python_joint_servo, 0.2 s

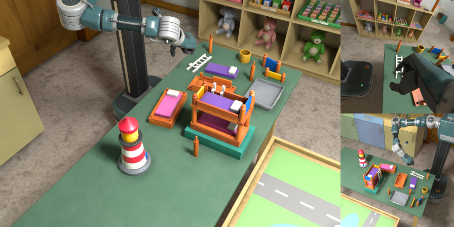R joints 49 76 -62 109 119 -68 -43, 375 -221 101, -36 13 -92, 35 94 -1, 23, tips 15 21 125, 15 73 126, 7 44 74, -10 40 66, -22 39 60. Torso joints 626. Base. Camera 999 -1113 832, -43 56 -70, 81 58 -3
arm.servo_j([0.854, 1.332, -1.083, 1.897, 2.073, -1.178, -0.743])
arm.gripper.move(0.023)
arm.move_thumb(0.015, 0.021, 0.125)
arm.move_index(0.015, 0.073, 0.126)
arm.move_middle(0.007, 0.044, 0.074)
arm.move_ring(-0.010, 0.040, 0.066)
arm.move_little(-0.022, 0.039, 0.060)
torso.move(0.626)
base.move(0.000, 0.000, 0.000)

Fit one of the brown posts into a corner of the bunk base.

arm.servo_j([0.841, 1.316, -1.089, 1.930, 2.060, -1.071, -0.561])
arm.gripper.move(0.022)
arm.move_thumb(0.015, 0.020, 0.125)
arm.move_middle(0.007, 0.044, 0.075)
arm.move_little(-0.021, 0.039, 0.060)
